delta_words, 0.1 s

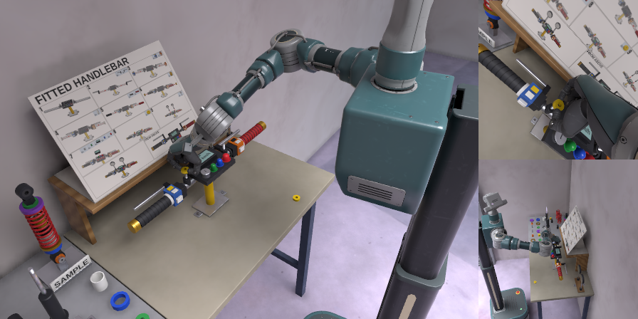R -179 727 865, 0 100 -1, -88 0 47, 10, tips 18 30 106, 18 64 108, 6 45 67, -10 41 59, -21 40 54. Base. Camera 924, -2 62 78, 100 3 0

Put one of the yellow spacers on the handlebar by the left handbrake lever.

R down 2 away 1 tipaway 0 close 3t500501500i500497499m500499500r501500500l500500500 B500500500
